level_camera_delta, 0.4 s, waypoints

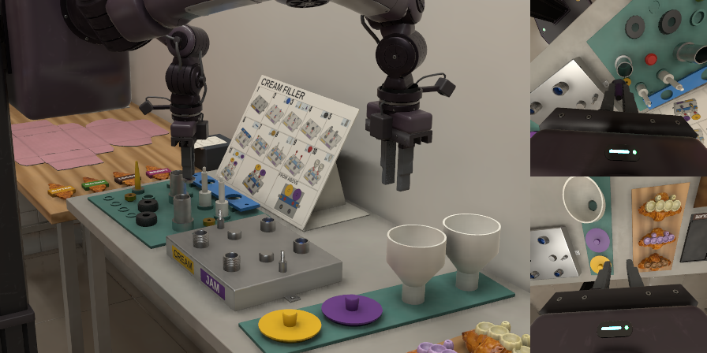R 209 468 1321, 0 100 0, 51 0 -86, 28. L -171 613 1797, 0 100 0, 13 0 99, 13. Base. Camera 1613, 0 33 94, 100 1 0

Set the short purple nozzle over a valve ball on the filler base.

R500500500 L534501408500500500487 B500500500
